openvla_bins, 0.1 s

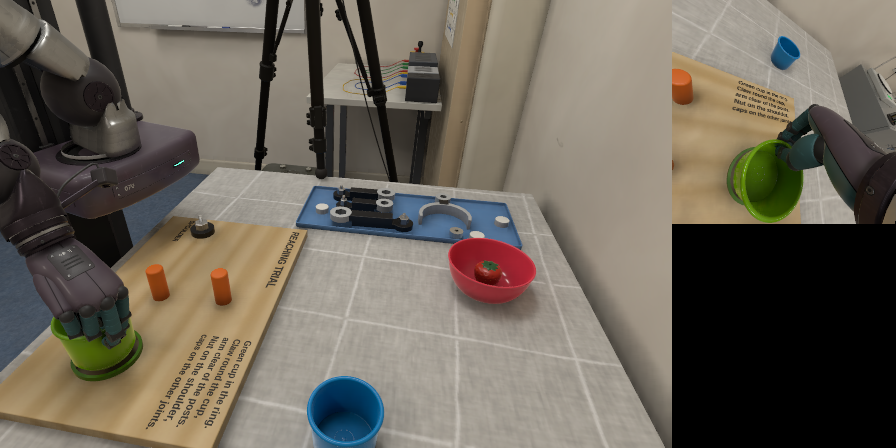R -297 143 541, -6 85 53, 84 33 -43, 0, tips 14 39 124, 22 50 125, 4 50 125, -10 43 56, -22 42 51. Base. Camera 498, 1 -85 -52

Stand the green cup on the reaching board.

128 129 129 128 128 128 0 128 128 128 128 128 128 128 128 128 128 128 128 128 128 128 128 128 128
